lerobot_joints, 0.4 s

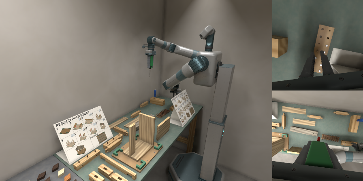R joints 104 -7 -79 75 101 -102 85, 547 170 571, 1 1 -100, -2 -100 -1, 42. L joints 51 -18 -91 67 51 -86 18, 424 -260 90, 0 0 -100, -93 -36 0, 20. Torso joints 929. Base. Camera -267 1530 823, 56 -77 -31, -81 -59 1
{"right_j1.pos": 104.4, "right_j2.pos": -7.1, "right_j3.pos": -79.3, "right_j4.pos": 74.7, "right_j5.pos": 101.3, "right_j6.pos": -101.5, "right_j7.pos": 85.5, "right_grip.pos": 33, "left_j1.pos": 50.6, "left_j2.pos": -18.5, "left_j3.pos": -91.0, "left_j4.pos": 66.7, "left_j5.pos": 50.7, "left_j6.pos": -86.2, "left_j7.pos": 17.7, "left_grip.pos": 15, "t1.pos": 928.8, "forward.pos": 0.0, "left.pos": 0.0, "turn_left.pos": 0.0}

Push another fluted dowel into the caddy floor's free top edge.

{"right_j1.pos": 104.4, "right_j2.pos": -7.1, "right_j3.pos": -79.3, "right_j4.pos": 74.5, "right_j5.pos": 101.3, "right_j6.pos": -101.6, "right_j7.pos": 85.4, "right_grip.pos": 25, "left_j1.pos": 50.0, "left_j2.pos": -18.1, "left_j3.pos": -92.6, "left_j4.pos": 69.9, "left_j5.pos": 50.5, "left_j6.pos": -86.8, "left_j7.pos": 20.9, "left_grip.pos": 15, "t1.pos": 929.1, "forward.pos": 18.4, "left.pos": 0.0, "turn_left.pos": 0.0}
